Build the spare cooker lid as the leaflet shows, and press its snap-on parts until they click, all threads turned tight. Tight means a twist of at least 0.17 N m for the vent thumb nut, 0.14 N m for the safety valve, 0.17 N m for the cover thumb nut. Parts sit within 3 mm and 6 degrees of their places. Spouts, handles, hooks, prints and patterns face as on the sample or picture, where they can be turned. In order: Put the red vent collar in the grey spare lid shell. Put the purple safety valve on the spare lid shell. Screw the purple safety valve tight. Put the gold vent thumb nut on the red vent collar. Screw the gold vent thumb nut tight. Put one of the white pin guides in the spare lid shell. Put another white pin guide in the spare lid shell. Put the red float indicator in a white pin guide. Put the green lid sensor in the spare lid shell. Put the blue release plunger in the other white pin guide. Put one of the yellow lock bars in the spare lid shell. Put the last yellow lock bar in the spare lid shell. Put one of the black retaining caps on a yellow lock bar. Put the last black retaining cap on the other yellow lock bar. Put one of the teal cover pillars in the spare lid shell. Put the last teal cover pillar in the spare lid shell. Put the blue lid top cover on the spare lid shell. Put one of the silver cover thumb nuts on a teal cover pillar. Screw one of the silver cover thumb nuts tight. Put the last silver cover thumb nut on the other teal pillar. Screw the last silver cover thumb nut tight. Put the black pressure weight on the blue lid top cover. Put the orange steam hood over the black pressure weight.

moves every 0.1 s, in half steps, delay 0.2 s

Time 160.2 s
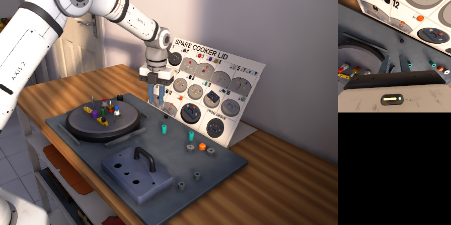C529 R499621480500600500592500460027e453524410

R509526506
R503512500
hold
hold
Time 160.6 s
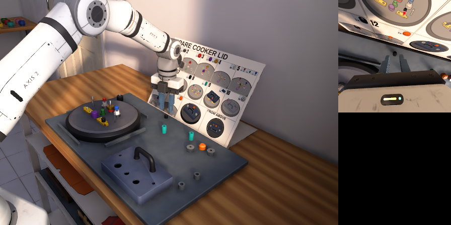C529 R504628482500600500589500455027e456529413

R497500500
hold
hold
hold
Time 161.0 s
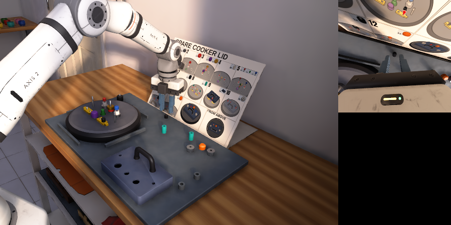C529 R504629482500600500589500455027e456529413

R500508500
R499516498
R499524498
R499526498
R500522500
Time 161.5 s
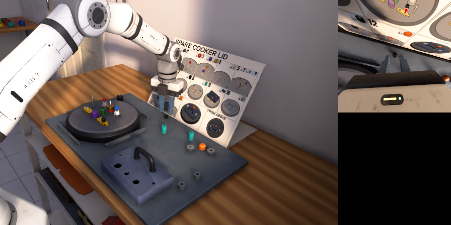C529 R504631482500600500589500455027e457531413

R500514500
hold
hold
R500500500500500500473
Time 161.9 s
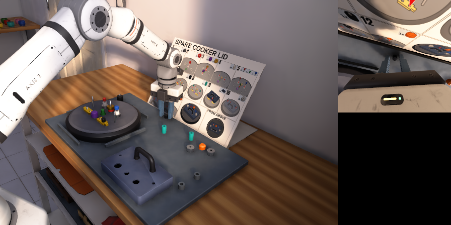C529 R504635482500600500589500455027e457532414

hold
hold
hold
hold
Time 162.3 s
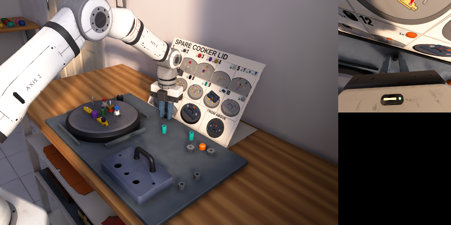C529 R504635482500600500589500455014e457532414

hold
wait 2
R497486500500498500500
R489470498
R462456496500494500500
